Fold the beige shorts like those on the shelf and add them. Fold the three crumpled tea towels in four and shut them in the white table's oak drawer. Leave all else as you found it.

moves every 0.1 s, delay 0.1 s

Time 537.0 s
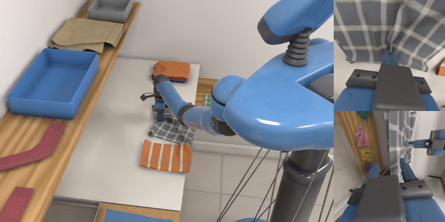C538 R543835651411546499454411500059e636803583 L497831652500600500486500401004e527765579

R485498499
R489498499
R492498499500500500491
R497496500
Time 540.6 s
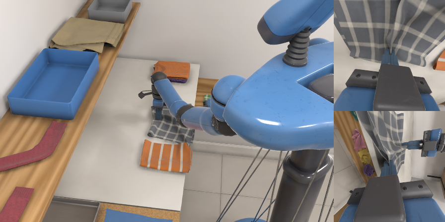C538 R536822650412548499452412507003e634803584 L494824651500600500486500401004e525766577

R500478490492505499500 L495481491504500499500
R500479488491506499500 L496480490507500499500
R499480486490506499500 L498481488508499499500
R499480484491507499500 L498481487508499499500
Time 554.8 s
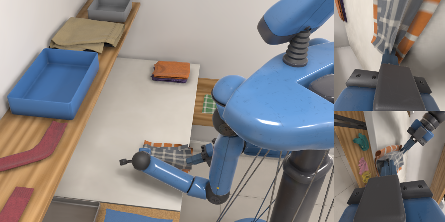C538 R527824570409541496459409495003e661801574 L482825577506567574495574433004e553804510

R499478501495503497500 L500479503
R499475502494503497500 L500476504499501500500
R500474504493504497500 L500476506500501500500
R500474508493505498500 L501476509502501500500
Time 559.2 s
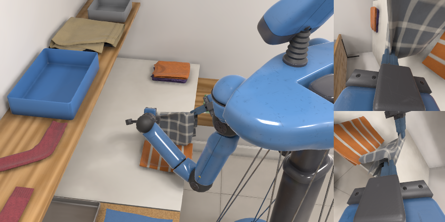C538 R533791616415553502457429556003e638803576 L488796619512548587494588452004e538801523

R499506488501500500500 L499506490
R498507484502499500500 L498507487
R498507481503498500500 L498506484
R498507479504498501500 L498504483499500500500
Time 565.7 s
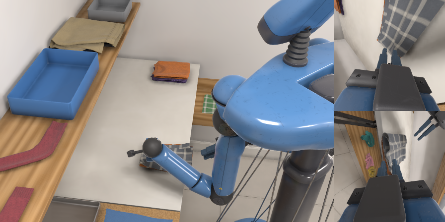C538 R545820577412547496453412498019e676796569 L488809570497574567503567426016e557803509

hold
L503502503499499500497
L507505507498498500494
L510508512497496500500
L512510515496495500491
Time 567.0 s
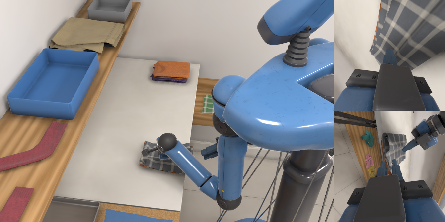C538 R545820577412547496453412498019e676796569 L499824583489581557514558420000e564803502

L501510501
L500507500
L500504500
hold
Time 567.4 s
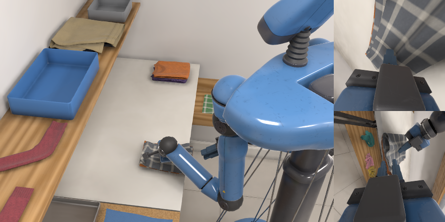C538 R545820577412547496453412498019e676796569 L499829584489581558514559420000e565803501

hold
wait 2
L500501500
L500502500
L500502500
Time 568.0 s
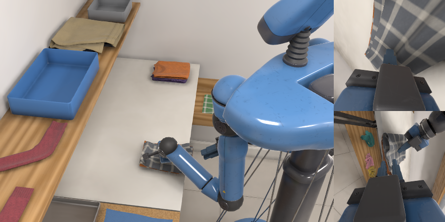C538 R545820577412547496453412498019e676796569 L499830584489581558514559420000e565803501

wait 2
L501501500
L503501500
L505501499
L507501499
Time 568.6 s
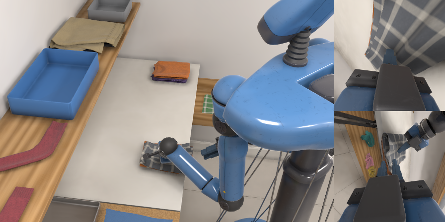C538 R545820577412547496453412498019e676796569 L500830584489581558514559420000e565802500

L508501499
L508501499
L508501499500500499500
L507501499
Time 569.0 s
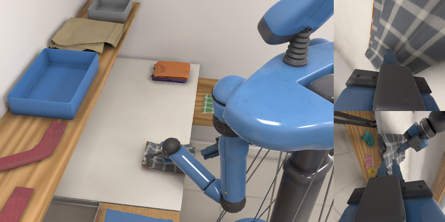C538 R545820577412547496453412498019e676796569 L503830584489581558514559420000e567802498

L506501500
L504501500
hold
L501501500
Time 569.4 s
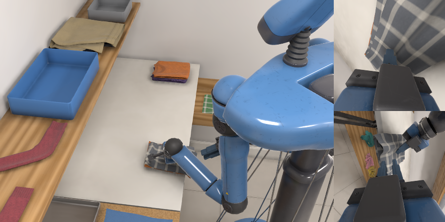C538 R545820577412547496453412498019e676796569 L505830583490581558514559420000e568802497

hold
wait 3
R502503504500500501507
R504506508500500502521
R505509512500501502500
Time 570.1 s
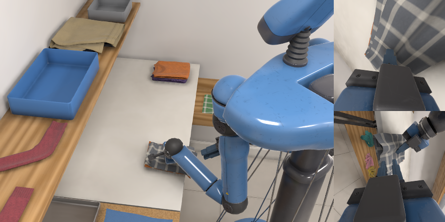C538 R545821577412547496454411498019e676796569 L505830583490581558514559420000e568802497

R506512515500501502529
R505514515500500503500
R503515514500500503515
R500515512500500503500
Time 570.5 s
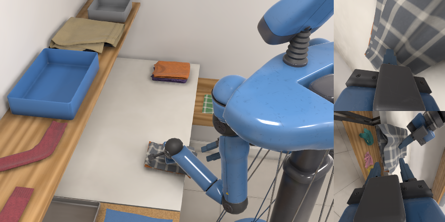C538 R547826583410543496457410498055e677795563 L505830583490581558514559420000e568802497

R497514510500500503512
R491514509500500502500
R484514507500500502508
R480511505
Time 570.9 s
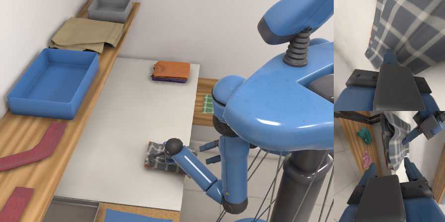C538 R545833588408539496461408498086e671798562 L505830583490581558514559420000e568802497

R478508503500500501500
R478505500
R478503499
R479501499
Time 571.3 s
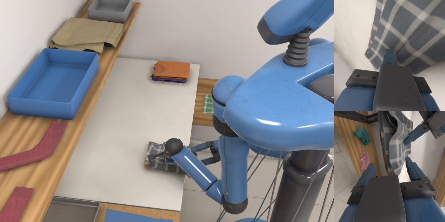C538 R535836589407537496463407499088e663800566 L505830583490581558514559420000e568802497

R481500499
R485499499
R490499499
R495499500
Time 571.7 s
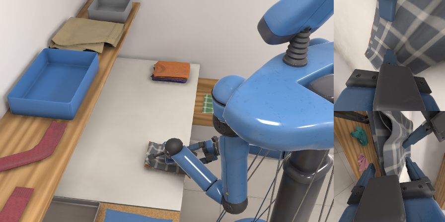C538 R528836589407537496463407499088e659802569 L505830583490581558514559420000e568802497

hold
hold
hold
hold
R495501500
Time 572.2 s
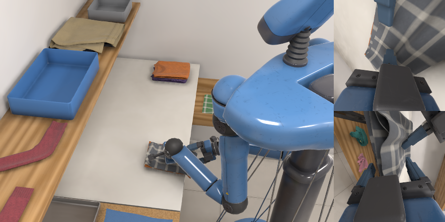C538 R527836589407537496463407499088e657802569 L505830583490581558514559420000e568802497

R490503499
R489502499
R490500500
R494498500
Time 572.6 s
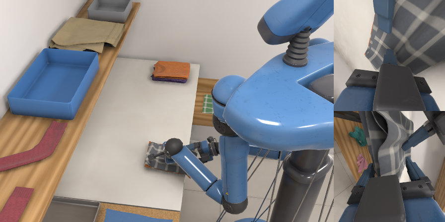C538 R522837589407537496463407498088e654803570 L505830583490581558514559420000e568802497

R500496500
R505494500
R508494501500500500492
R509496501
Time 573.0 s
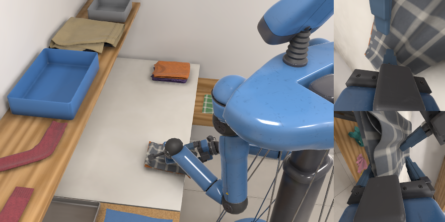C538 R524835589407538496463407498088e655802570 L505830583490581558514559420000e568802497

R509498500500500500480
R509498500
R508498500500500500487
R506496500
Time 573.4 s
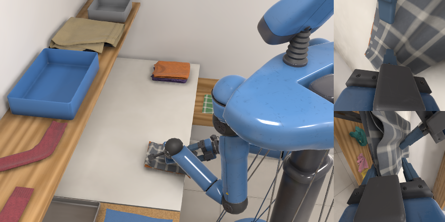C538 R527834589407538496462407498061e658802569 L505830583490581558514559420000e568802497

R503494501500500500489
R502494501
R502493500500500500490
R501493500
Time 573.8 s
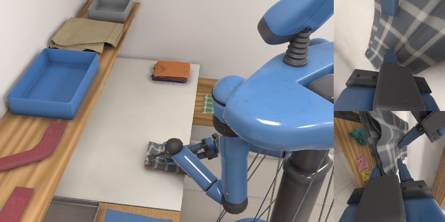C538 R529832589407538496462407498039e660801568 L505830583490581558514559420000e568802497

R501494500500500500492
R500494500
R500494500
R499495500
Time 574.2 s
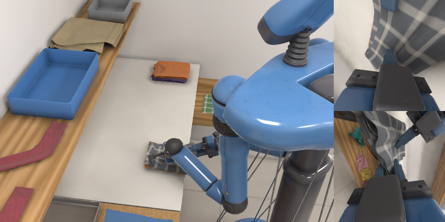C538 R529829589407538496462407498028e660801568 L505830583490581558514559420000e568802497

R499496500
R499497500
hold
hold
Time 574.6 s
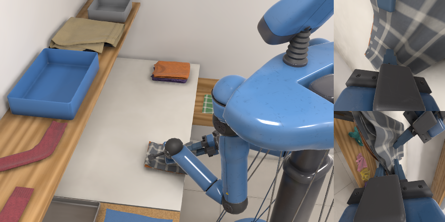C538 R529827589407538496462407498028e660801568 L505830583490581558514559420000e568802497

R502500500
R504501500
R506501500
R506501500
R506502499
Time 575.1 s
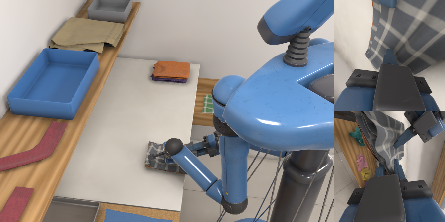C538 R531828589407538496462407498028e662801567 L505830583490581558514559420000e568802497

R505502499
hold
hold
hold
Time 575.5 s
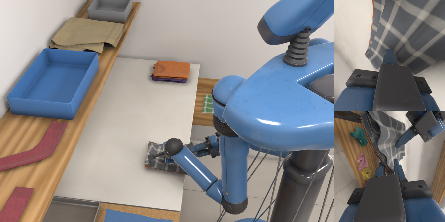C538 R533828589407538496462407498028e663801567 L505830583490581558514559420000e568802497

R500500500500500503500
R500500500500500506500
R499501500500500507500
R498501501499500507500
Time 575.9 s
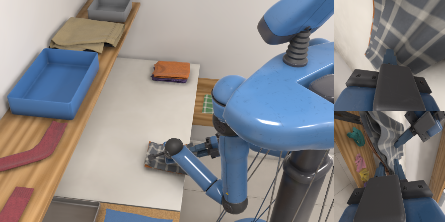C538 R532828589405531496469405498028e664800566 L505830583490581558514559420000e568802497

R497501501499500506500
R496500501500500505500
R496501500
R496501500
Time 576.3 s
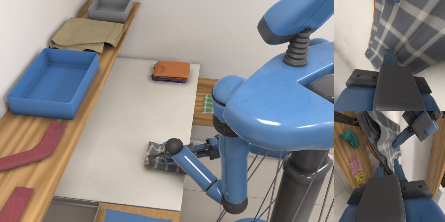C538 R531829589403524496476403499028e663800566 L505830583490581558514559420000e568802497

R496500500
R497500500
hold
hold
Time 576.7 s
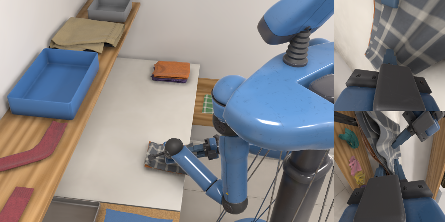C538 R530829589403524496476403499028e662801567 L505830583490581558514559420000e568802497

hold
hold
R501501500500500500472
R502501500
R501501500
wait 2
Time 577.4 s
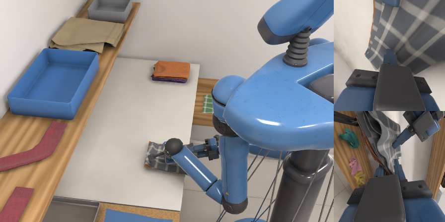C538 R530829589403524496476403499028e662801567 L505830583490581558514559420000e568802497

hold
hold
hold
hold
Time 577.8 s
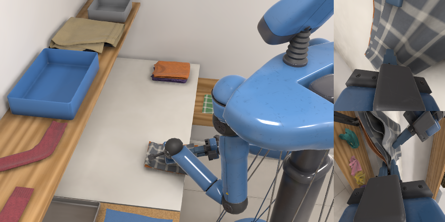C538 R530829589403524496476403499011e662801567 L505830583490581558514559420000e568802497

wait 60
L500499499
L500496499
L500492499
L499486500501499500510
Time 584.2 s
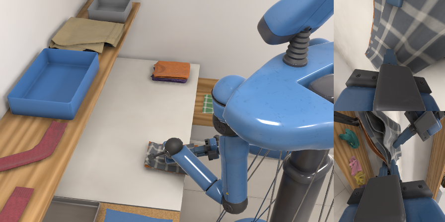C538 R530829589403524496476403499011e662801567 L505829583490581558514559420000e568802497

L496478501503497501507
L494472502505495502510
L491468504506493502500
L489466505507492502513
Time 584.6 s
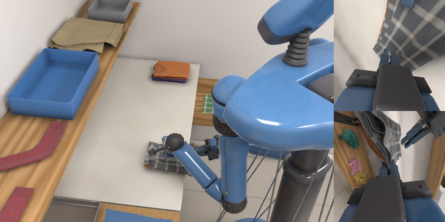C538 R530829589403524496476403499011e662801567 L503819583485578561518563424010e568802498

L488467507508491502500
L487469509509490503522
L487471512509490504500
L488474513508491504506
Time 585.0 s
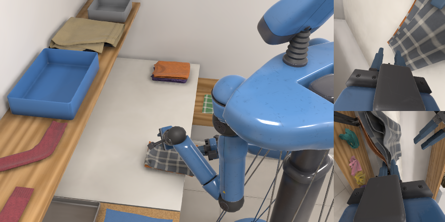C538 R530829589403524496476403499011e662801567 L498804587473569567525573436035e565802500

L490481511506493502500
L493487508505495502500
L496493504
hold
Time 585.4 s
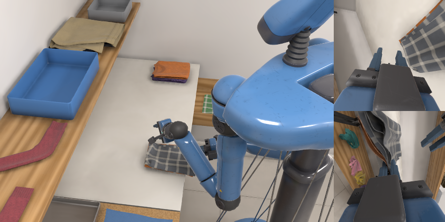C538 R530829589403524496476403499011e662801567 L494797591464561570528579445040e562803502

hold
hold
L500500500
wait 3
L500501500
R500499500e501505500 L500504500e499506500
Re502511499 L500509500e499511501
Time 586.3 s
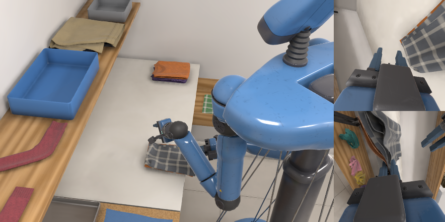C538 R530829589403524496476403499011e662802567 L494797591464561570528579445040e562804502

Re503514499 L500513500e499515501
Re502516499 L500515500e500516500
Re502517499 L500516500e500517500
Re502517500 L500516500e500517500
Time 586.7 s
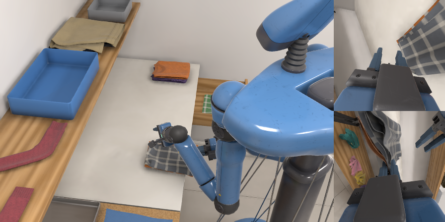C538 R530829589403524496476403499011e663806567 L494803591464561570528579445040e562809502

R500499500e501515500 L500514500e500515500
Re501512500 L500511500e500512500
R500500500 L500507500e500507500
Le500503500
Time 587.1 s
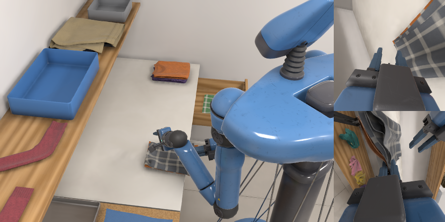C538 R530829589403524496476403499011e663813567 L494809591464561570528579445040e562815502

hold
hold
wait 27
R499500502500501500500 B499498503
R498500505500502500500 B497496508
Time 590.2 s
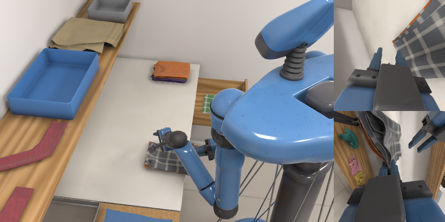C538 R530830589403524496476403499011e663814567 L494809591464561570528579445040e562816502

R498499508500503500500 B495494513
R498499510500503500500 B493492516
R497500511500503500500 B492491518
R496500511500504500500 B491491518
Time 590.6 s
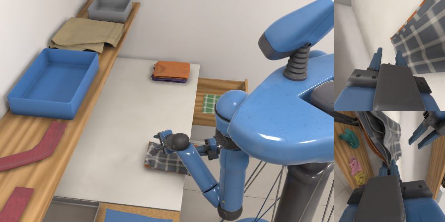C538 R530830589403524495476403499011e664814569 L495809585461561568531579447040e568816499

R496499510500504500500 B492492518
R496499509500503500500 B493493516
R497500507500502500500 B495494512
R498501504 B497496507
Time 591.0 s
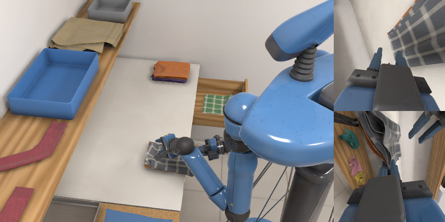C538 R530829588403524495476403499011e664814571 L497809580458561567533579448040e573816497

hold
R499500501 B500500501
R499500501501501500500 B500500502
R499500502 B499499503
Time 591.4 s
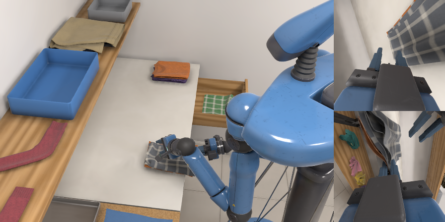C538 R530829589403524495476403499011e664815571 L497809579457561566533579448040e574816497

R500500502 B498498503
R500499503500501500500 B498498504
R500499503 B497497505
R498500503500501500500 B497497507
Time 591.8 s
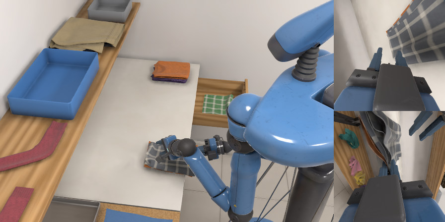C538 R530829589403524495476403499011e665815572 L498809577456561565534579449040e576816496

R498500504500502500500 B497496508
R498499505 B497496508
R498499506500501500500 B496496508
R498500506500502500500 B496496510
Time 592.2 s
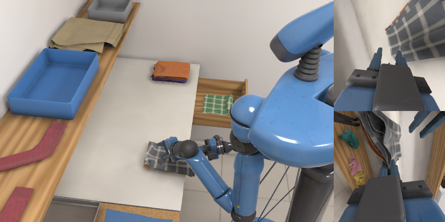C538 R530829589403524495476403499011e665815573 L499809574455561565535579450040e578816495

R498500506500502500500 B495495511
R497500506500502500500 B495495511
R497500507500503500500 B495494512
R498499508500503500500 B495494513
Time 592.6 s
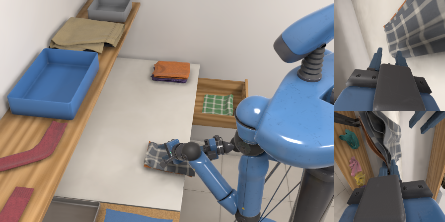C538 R529829588403524495476403499011e665815575 L500809570452561563537579451040e583816494

R497500508500502500500 B494493513
R497500508500502500500 B494493513
R497500508500503500500 B494493514
R497500509500503500500 B493493515
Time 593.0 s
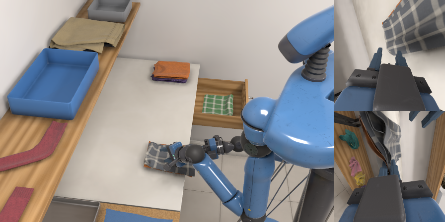C538 R529830588403524495476403499011e665815577 L502809565450561561539579453040e588816492

R496500509500503500500 B493493516
R496499509500503500500 B493493516
R497499510501503500500 B493493516
R497500510500504500500 B493492516
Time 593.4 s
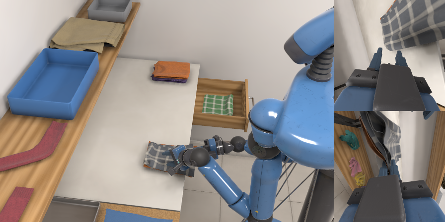C538 R529829588403524494476403499011e665816578 L505809560447561559541579454040e593816491

R496500510500504500500 B493492517
R496500510500503500500 B493492517
R496500510500503500500 B493492517
R496500510500503500500 B493492517
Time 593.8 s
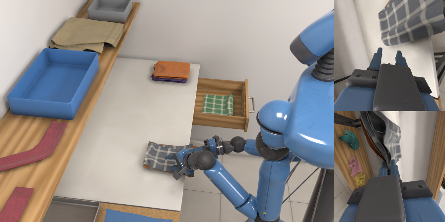C538 R529830588403524495476403499011e666816581 L508809554444561556543579456040e599816490

R496500510500503500500 B492492517
R497500510500503500500 B492492517
R497499510501503500500 B493492516
R496499510500504500500 B493492516
